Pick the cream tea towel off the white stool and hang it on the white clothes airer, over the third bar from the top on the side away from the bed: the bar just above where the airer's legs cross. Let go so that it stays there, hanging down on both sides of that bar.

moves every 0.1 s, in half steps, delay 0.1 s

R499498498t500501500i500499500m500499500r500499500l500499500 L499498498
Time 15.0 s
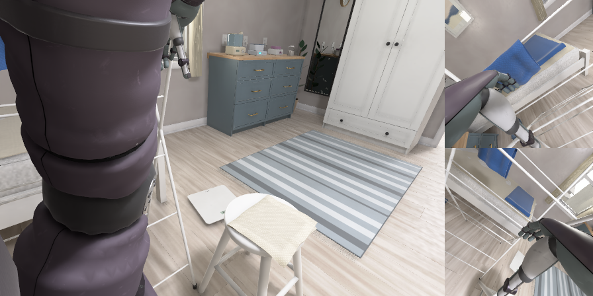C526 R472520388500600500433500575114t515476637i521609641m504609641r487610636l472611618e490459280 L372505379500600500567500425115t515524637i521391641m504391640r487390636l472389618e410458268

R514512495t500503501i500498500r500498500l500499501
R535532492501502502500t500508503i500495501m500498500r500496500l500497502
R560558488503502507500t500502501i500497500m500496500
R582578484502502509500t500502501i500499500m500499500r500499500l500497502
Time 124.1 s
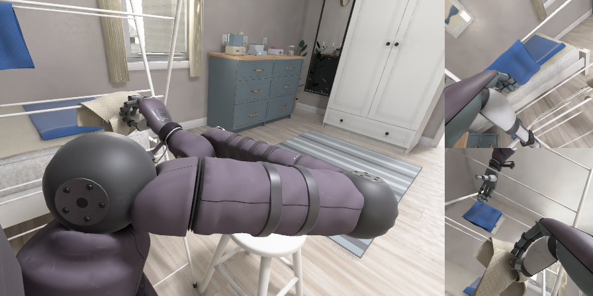C526 R435557406419526553481403518001t515530640i520547643m505546641r488542636l472545620e555555319 L372505379500600500567500425115t515524637i521391641m504391640r487390636l472389618e410458268

hold
hold
hold
hold
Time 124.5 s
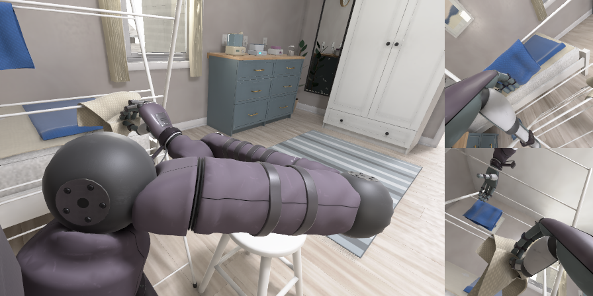C526 R435559406419525553482403518001t515530640i520547643m505546641r488542636l472545620e555555320 L372505379500600500567500425115t515524637i521391641m504391640r487390636l472389618e410458268

hold
hold
hold
hold
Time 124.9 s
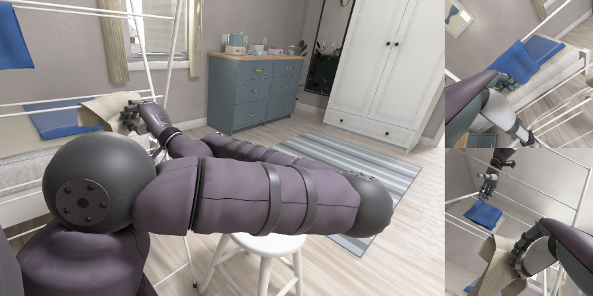C526 R435559406419525553482403518001t515530640i520547643m505546641r488542636l472545620e555555320 L372505379500600500567500425115t515524637i521391641m504391640r487390636l472389618e410458268

hold
hold
hold
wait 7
R498474500498500500500
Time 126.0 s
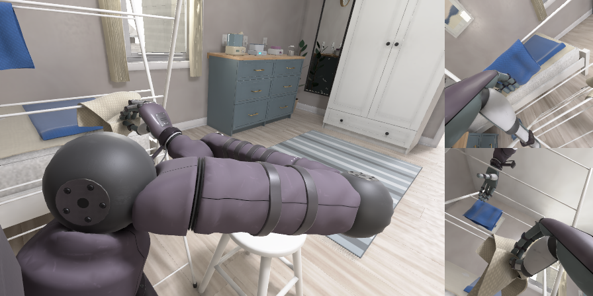C526 R435559406419525553482403518001t515530640i520547643m505546641r488542636l472545620e555555320 L372505379500600500567500425115t515524637i521391641m504391640r487390636l472389618e410458268

R498446501497500497500
R495418503493498494500
R493402504492498492500
R492398508e506420512
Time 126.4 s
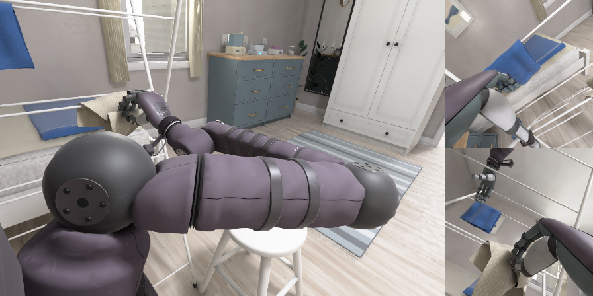C526 R435551407419528552480404520001t515530640i520547643m505546641r488542636l472545620e555551320 L372505379500600500567500425115t515524637i521391641m504391640r487390636l472389618e410458268

R489398510
R485402513505500503500
R482406516510500511500
R479410520515500514500
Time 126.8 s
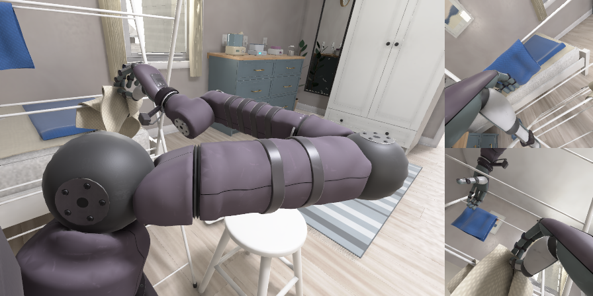C526 R433534409419530551478405521001t515530640i520547643m505546641r488542636l472545620e555540322 L372505379500600500567500425115t515524637i521391641m504391640r487390636l472389618e410458268

R478414524515500516500
R473424527515500516500
R472434530515498516500e473546572
R470450532513498513500e474536568
